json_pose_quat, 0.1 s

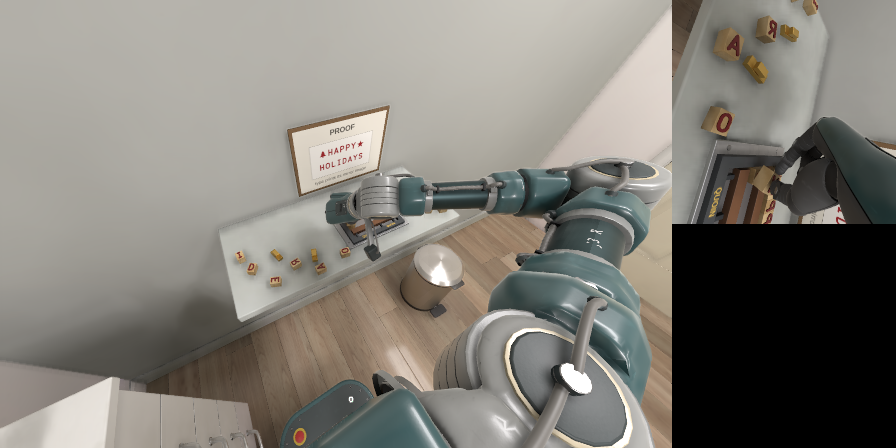R 466 -273 911, 36 -51 -78, 60 77 -23, 1, tips 13 34 124, 16 56 125, 7 44 66, -10 41 59, -22 41 53. Camera 119 -43 1381, 56 -31 -77, -49 -87 0
{"arm": {"position": [0.466, -0.273, 0.911], "rotation": [0.263, 0.272, 0.903, -0.205], "gripper": 0.001, "thumb": [0.013, 0.034, 0.124], "index": [0.016, 0.056, 0.125], "middle": [0.007, 0.044, 0.066], "ring": [-0.010, 0.041, 0.059], "little": [-0.022, 0.041, 0.053]}}

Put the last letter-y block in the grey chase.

{"arm": {"position": [0.466, -0.273, 0.916], "rotation": [0.252, 0.268, 0.910, -0.191], "gripper": 0.006, "thumb": [0.013, 0.030, 0.124], "index": [0.016, 0.060, 0.125], "middle": [0.007, 0.044, 0.067], "ring": [-0.010, 0.041, 0.060], "little": [-0.021, 0.041, 0.053]}}
